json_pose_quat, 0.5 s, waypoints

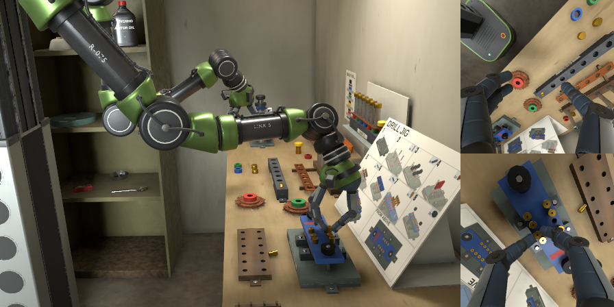R 651 -164 88, -18 -9 -98, -88 47 12, 17, tips 0 -11 145, 12 12 147, -12 34 146. L 482 297 201, 0 0 -100, 77 64 0, 78, tips 0 48 146, 12 -47 147, -12 -47 147. Base. Camera 410 -1038 531, 2 96 -29, 100 -3 -4
{"right": {"position": [0.651, -0.164, 0.088], "rotation": [0.101, 0.516, -0.851, -0.006], "gripper": 0.017, "thumb": [0.000, -0.011, 0.145], "index": [0.012, 0.012, 0.147], "middle": [-0.012, 0.034, 0.146]}, "left": {"position": [0.482, 0.297, 0.201], "rotation": [0.002, 0.424, 0.905, 0.000], "gripper": 0.078, "thumb": [0.000, 0.048, 0.146], "index": [0.012, -0.047, 0.147], "middle": [-0.012, -0.047, 0.147]}, "base": [0.000, 0.000, 0.000]}

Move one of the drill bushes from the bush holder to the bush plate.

{"right": {"position": [0.648, -0.164, 0.085], "rotation": [0.061, 0.514, -0.855, 0.030], "gripper": 0.001, "thumb": [0.000, -0.008, 0.144], "index": [0.012, 0.006, 0.145]}, "left": {"position": [0.482, 0.298, 0.201], "gripper": 0.079}}
